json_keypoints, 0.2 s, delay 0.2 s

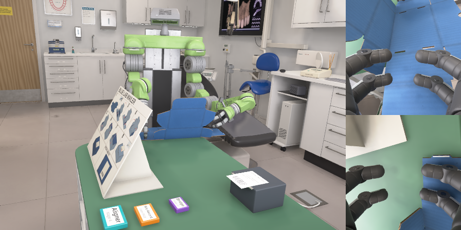R 683 -150 764, 49 -1 -87, -87 2 -49, 44, tips 18 -30 131, 18 30 130, -18 30 131, -18 -30 131. L 566 192 795, 27 -87 -41, -94 -15 -30, 28, tips 19 22 130, 18 -22 131, -18 -22 130, -18 22 130. Base. Camera 1882 -158 1216, -96 12 -27, 11 99 3
{"right": {"points": [624.4, -149.1, 868.2, 710.9, -150.3, 779.1, 655.5, -149.3, 748.0], "thumb": [18.4, -30.0, 130.7], "index": [18.4, 29.6, 130.4], "middle": [-18.4, 29.7, 130.5], "ring": [-18.4, -29.6, 130.7]}, "left": {"points": [534.1, 296.2, 844.2, 543.8, 188.1, 787.7, 588.6, 195.2, 801.8], "thumb": [18.6, 21.6, 130.3], "index": [18.4, -21.9, 130.5], "middle": [-18.4, -22.2, 130.4], "ring": [-18.4, 22.2, 130.4]}, "base": [0.0, 0.0, 0.000]}

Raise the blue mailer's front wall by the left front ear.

{"right": {"points": [623.7, -150.6, 858.2, 712.5, -151.6, 770.9, 655.2, -150.8, 737.7], "thumb": [18.4, -30.0, 131.0], "index": [18.4, 31.7, 131.3], "middle": [-18.4, 32.3, 131.9], "ring": [-18.4, -29.8, 130.8]}, "left": {"points": [496.9, 297.0, 850.2, 503.1, 202.5, 772.7, 536.9, 190.7, 804.6], "index": [18.4, -21.8, 130.6], "middle": [-18.4, -22.0, 130.3], "ring": [-18.4, 22.2, 130.5]}}
